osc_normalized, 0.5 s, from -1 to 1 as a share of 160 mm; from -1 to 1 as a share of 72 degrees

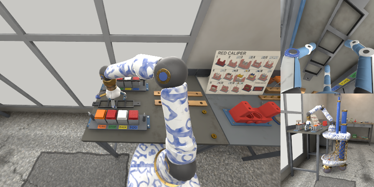R 410 317 875, 0 0 -100, 100 0 0, 91, tips 0 -43 148, 51 29 147, -50 29 146. Base. Head 0 50. Camera 17 151 1440, 64 0 -77, 0 -100 0

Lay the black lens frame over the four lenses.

[0.000, 0.004, 0.096, 0.000, 0.000, 0.000, -0.06, 0.000, 0.000, 0.000, 0.000, 0.000, 0.000, 0.000, 0.000, 0.000, 0.000, 0.000, 0.000, 0.000, 0.000]
